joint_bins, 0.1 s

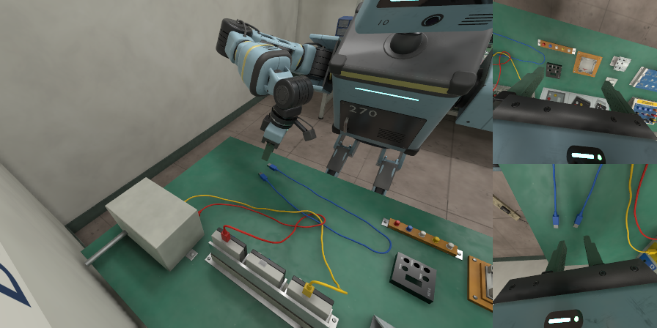R joints 151 39 -113 115 -80 92 -31, 468 -226 106, 3 -28 -96, 98 19 -2, 34. L joints 12 136 42 104 134 -90 40, 443 289 286, 0 0 -100, 0 100 0, 110. Torso joints 313. Base. Camera 936 49 536, -60 -46 -66, -58 81 -4

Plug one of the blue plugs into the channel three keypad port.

126 123 125 133 130 127 154 78 128 128 128 128 128 128 128 255 128 128 128 128
